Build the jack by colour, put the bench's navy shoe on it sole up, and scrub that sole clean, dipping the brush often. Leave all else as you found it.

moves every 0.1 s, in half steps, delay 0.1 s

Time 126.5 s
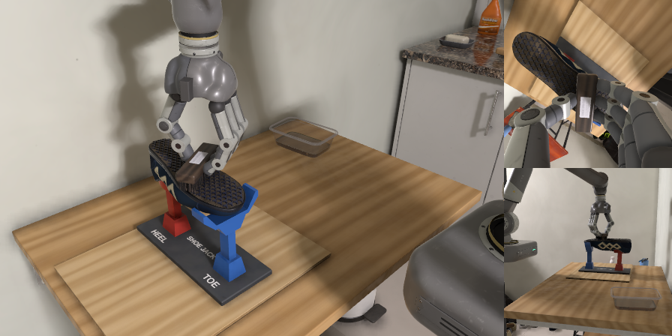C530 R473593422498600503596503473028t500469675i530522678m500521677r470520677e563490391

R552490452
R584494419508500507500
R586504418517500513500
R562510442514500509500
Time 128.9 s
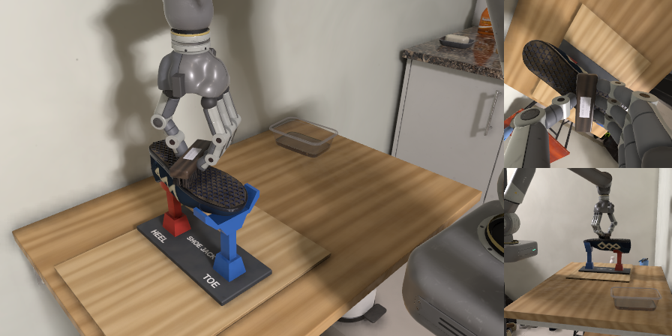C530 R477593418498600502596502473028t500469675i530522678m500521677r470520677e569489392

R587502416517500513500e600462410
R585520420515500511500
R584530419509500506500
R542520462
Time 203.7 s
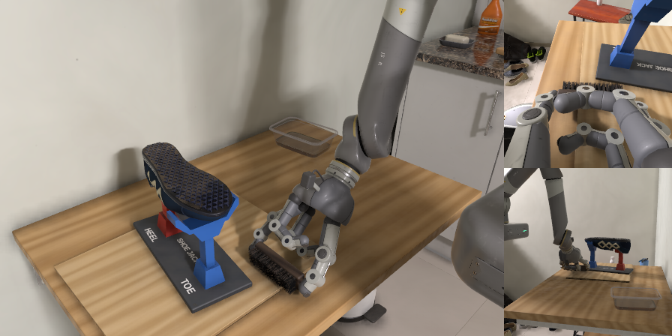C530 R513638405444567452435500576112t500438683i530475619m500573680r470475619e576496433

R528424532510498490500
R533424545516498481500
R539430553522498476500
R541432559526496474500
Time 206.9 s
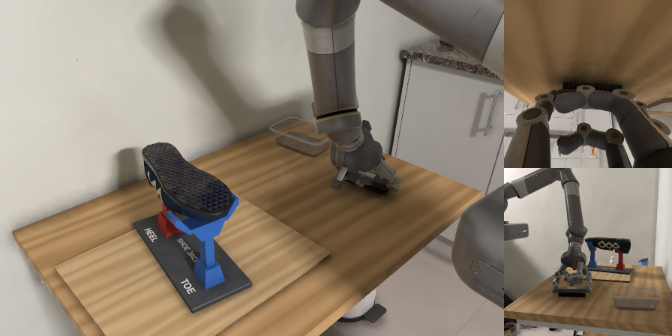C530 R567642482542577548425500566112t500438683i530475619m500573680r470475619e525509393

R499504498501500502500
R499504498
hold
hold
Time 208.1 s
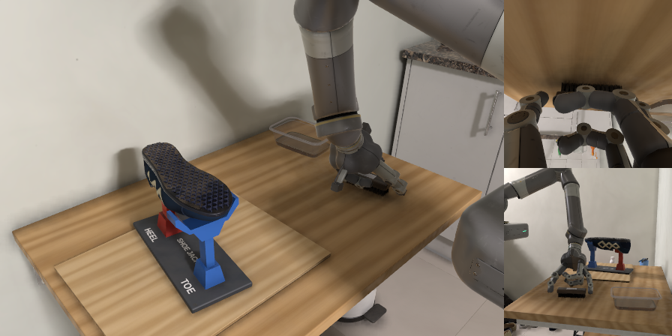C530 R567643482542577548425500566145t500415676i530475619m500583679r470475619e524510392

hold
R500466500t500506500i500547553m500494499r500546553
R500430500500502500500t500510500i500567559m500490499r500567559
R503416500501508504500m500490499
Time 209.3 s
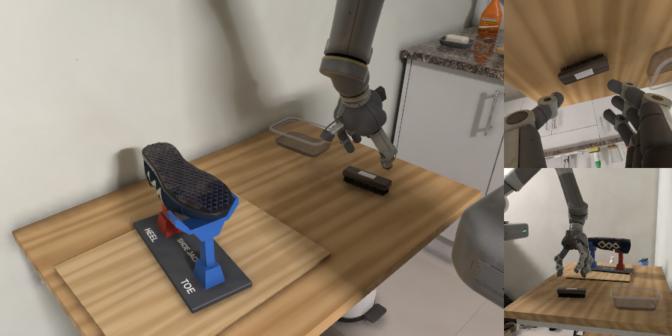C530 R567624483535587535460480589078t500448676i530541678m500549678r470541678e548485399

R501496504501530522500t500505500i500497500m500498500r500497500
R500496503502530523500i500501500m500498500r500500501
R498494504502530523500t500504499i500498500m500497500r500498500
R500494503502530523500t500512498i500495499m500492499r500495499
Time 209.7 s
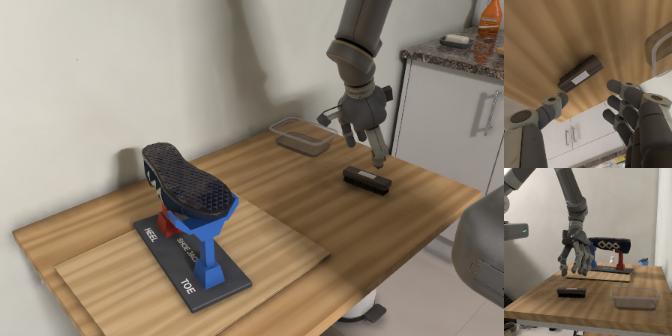C530 R566623484527592529485474595068t500453676i530541678m500544678r470541678e555482403

R500496503500530524500t500503500i500499500m500499500r500500499
R501496504500530524500i500502500m500499500r500503500
R501496504502530523500m500501501
R500496503502530523500i500503500
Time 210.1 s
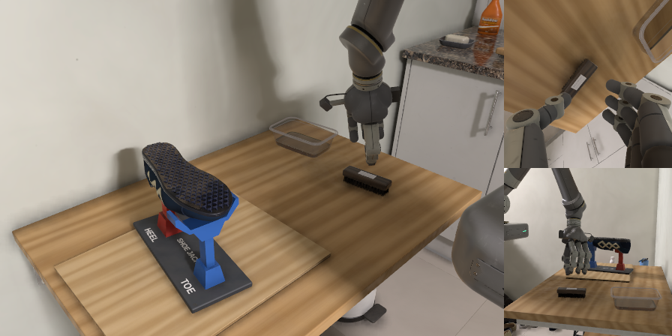C530 R566622484517595526513472595061t500457676i530540678m500541678r470541678e563479406

R500496503501530522500
R500496503501530522500
R500496503502530523500
R501496502502530523500
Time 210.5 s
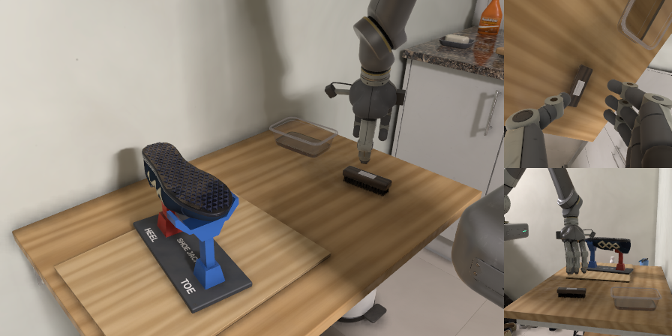C530 R565622485506597524539475589061t500457676i530541678m500541679r470542678e570477408

R501496502502528523500
R500496503502528523500
R500496503501528522500
R498498501500522517500
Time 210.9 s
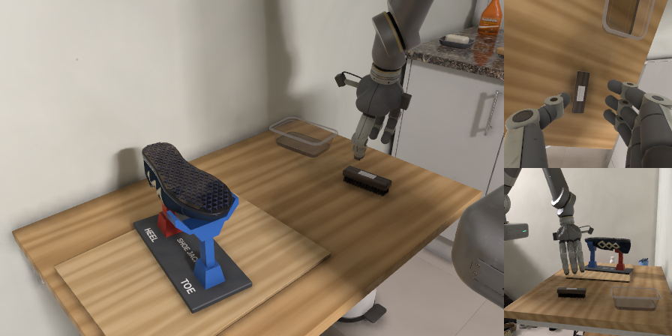C530 R565621486495597525561483577061t500457676i530541678m500541679r470542678e579475410

R498498501501516512500
R500498500502508506500
hold
hold
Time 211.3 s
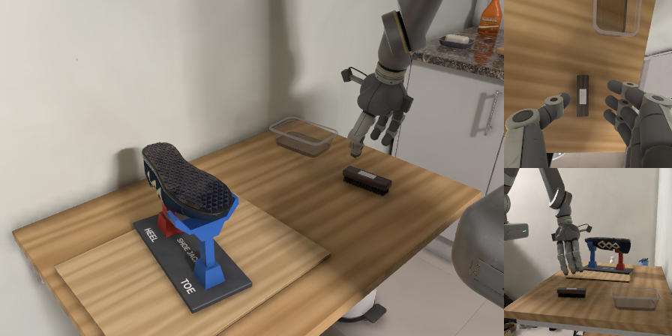C530 R565620486492596527568486572061t500457676i530541678m500541679r470542678e581474410

hold
R500516503488500497500t500505500i500495500m500494499r500495500
R501534504475500493500
R500550507467500489500t500505500i500495500m500494500
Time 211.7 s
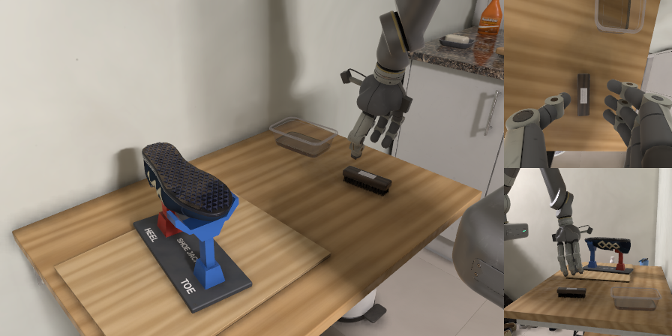C530 R565624486494598518568491573054t500459676i530538678m500537678r470539678e579478414

R501558504467500489500t500505500i500495500m500495500r500495500
R501564502477500492500t500505500i500495500m500495500
R501564502489500498500t500505500i500495500m500495500r500495500
R500550500t500505500i500495500m500495500r500496500
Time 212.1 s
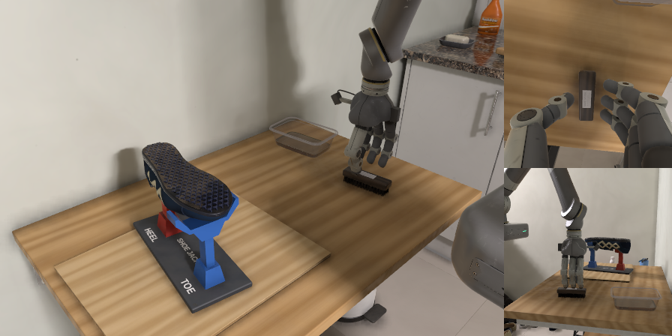C530 R565638486500600500567500574044t500465676i530533678m500532678r470534678e573490426

R500530500500500500500t500505500i500495500m500495500r500496500
R500512500t500505500i500495500m500495500r500496500
Rt500505500i500495500m500495500r500496500
Rt500505500i500495500m500495500r500496500
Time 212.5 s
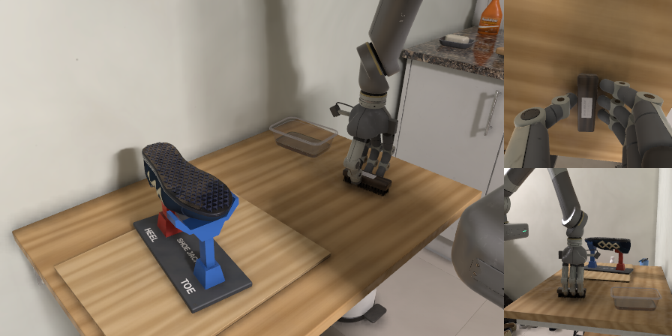C530 R565642486500600500567500574033t500470676i530527678m500526678r470529678e572493429

Rt500501500i500495500m500499500r500496500
Ri500495500r500496500
Ri500501500m500500499r500496500
Rt500506498i500498499m500497499r500499500
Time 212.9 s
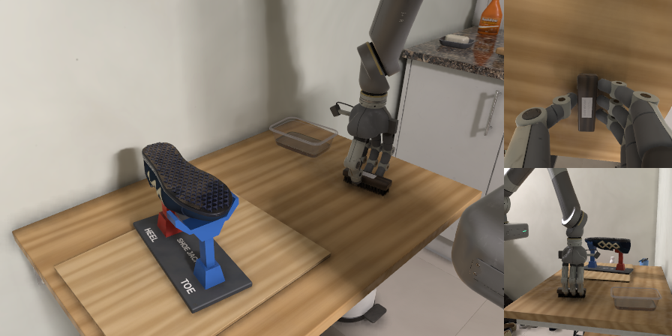C530 R565642486500600500567500574032t500470676i530524678m500525678r470525678e572493428

Rt500516495i500493498m500492498r500495499
Rt500524491i500488496m500488497r500491497
Rt500525490i500486496m500486496r500488496
R498496501
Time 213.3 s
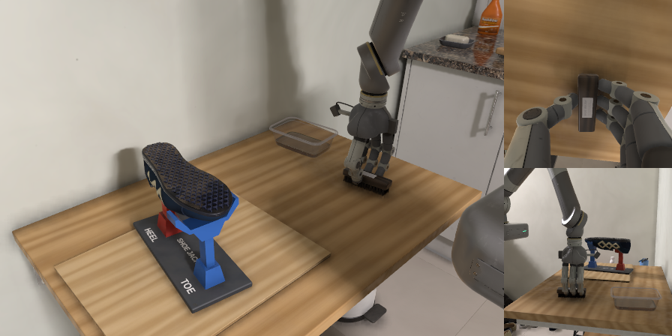C530 R565642486500600500567500574028t500473675i530524678m500524678r470525678e572493428

R496476505501500502500
R491452514502500503500i500486495
R477446539509500509500
R461454566512500513500
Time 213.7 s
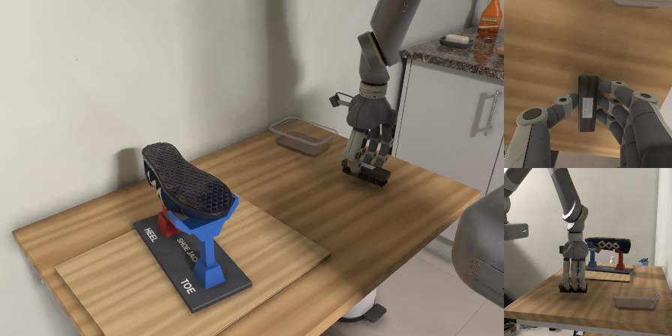C530 R563634491496600503567500574028t500473675i530524678m500524678r470525678e574489426

R452462580515500517500e528500514
R448466585516498518500e530506520
R449466587517498520500e525512521
R448470585517500520500
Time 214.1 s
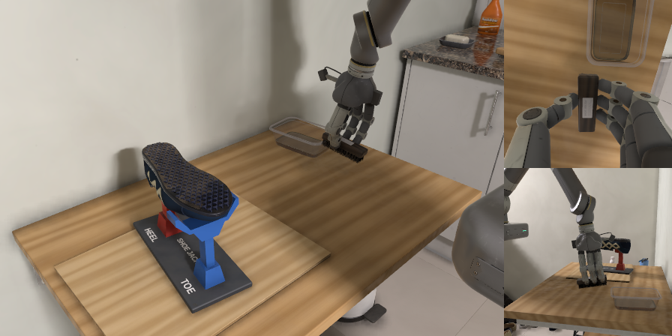C530 R551626509484598514566500575028t500473675i530524678m500524678r470525678e579490429

R446470586518500521500
R448468585520500520500
R451468583519500519500
R451470578516500518500
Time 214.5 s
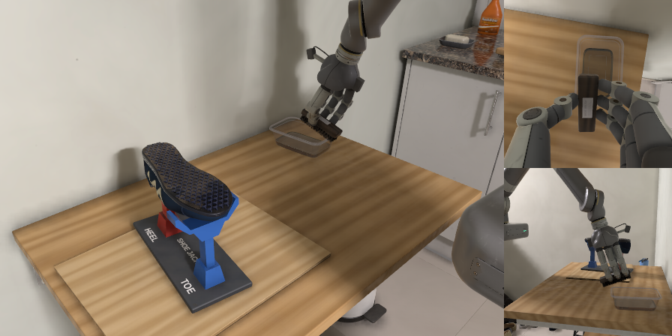C530 R540619528470592526566500575028t500473675i530524678m500524678r470525678e582495434

R460478564513500515500
R473484547511500512500
R488490524508500507500
R496496508
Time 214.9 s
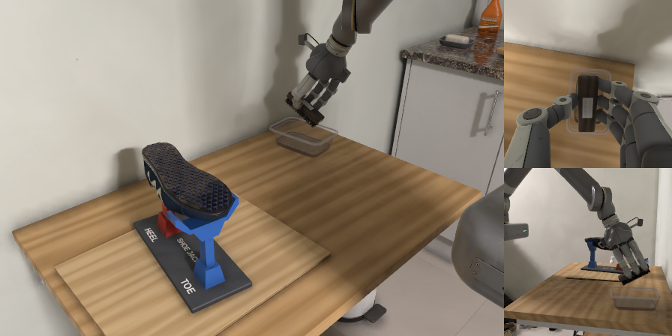C530 R533615539463587532566500575028t500473675i530524678m500524678r470525678e584499438

R500500500
hold
R500504500
R500522500
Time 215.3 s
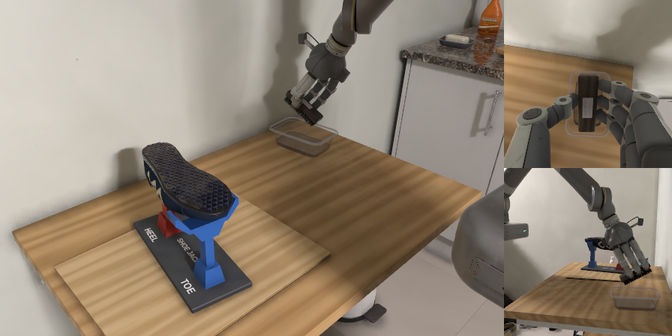C530 R533615539463587533566500575028t500473675i530524678m500524678r470525678e585499438

R500546500
R500564500
R500568500501502502500
R500560497
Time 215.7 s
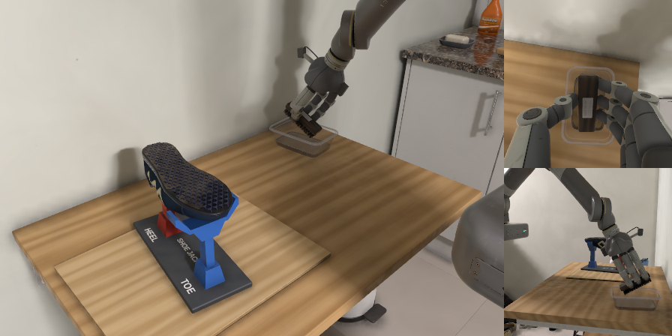C530 R533628539463587533567500575028t500473675i530524678m500524678r470525678e585506443

R500544497
R502522499
hold
R500500500t500523491m500485495r500487495
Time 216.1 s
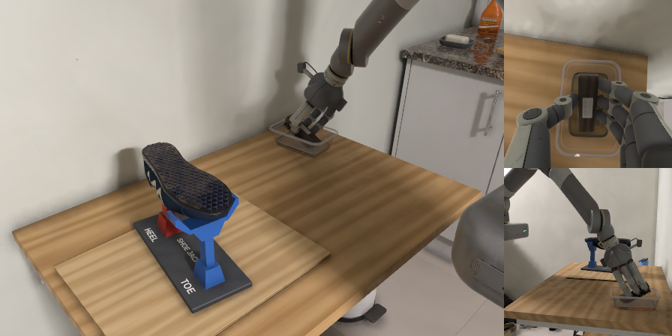C530 R533634539462586534567500574028t500473675i530524678m500524678r470525678e586510445

hold
R500496500
R500474500
R499448498
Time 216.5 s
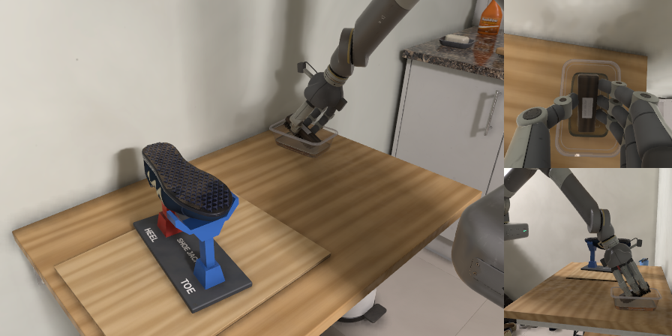C530 R533632539462586534567500574028t500473675i530524678m500524678r470525677e586508444

R493424490499502498500
R486416478497504500500
R468424456493510500500
R454438437490516500500
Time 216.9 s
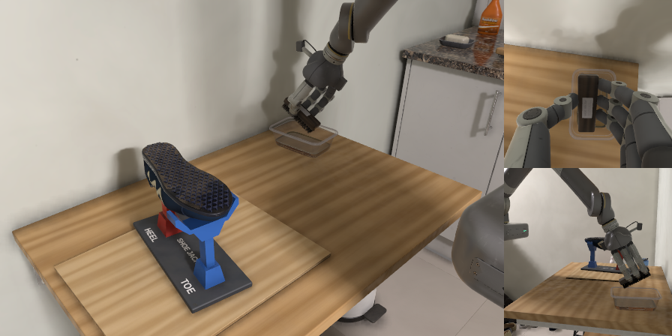C530 R530615534464587533570502572028t500473675i530524678m500524678r470525677e582497435

R443448425490518500500
R442454421490520500500
R444460420489520498500
R441464419489520498500
